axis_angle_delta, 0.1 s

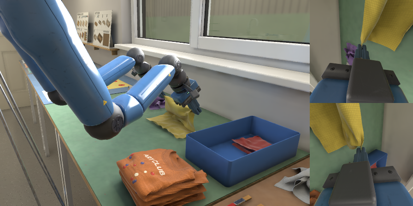R 648 -29 886, 59 0 -81, 81 0 59, 2. L 649 214 887, 58 0 -81, -81 0 -58, 2. Base. Camera 41 -688 1209, 51 80 -32, 84 -54 0

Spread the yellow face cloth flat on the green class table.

right position: 2.1 0.0 1.1; rotation: 0.33 0.93 0.17 0.5; gripper: 0.1
left position: 2.1 0.0 1.1; rotation: -0.15 0.99 0.03 0.4; gripper: 0.2
base: 0.0 0.0 0.0
